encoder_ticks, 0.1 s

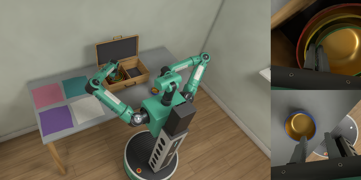R joints 135 51 -113 143 -63 77 -52, 330 -190 906, 1 1 -100, -70 -71 -1, 35. L joints 120 33 -118 95 114 -77 99, 611 167 892, 2 -1 -100, 71 -71 2, 4. Torso joints 442. Base. Camera -589 790 2293, 53 -40 -75, -50 -86 11
3589,2630,763,3675,1333,2925,1453,35,3414,2423,711,3133,3341,1167,3175,4,442,0,0,2048

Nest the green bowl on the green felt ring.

3589,2630,763,3675,1333,2925,1453,35,3414,2424,712,3134,3342,1168,3174,19,442,0,0,2048
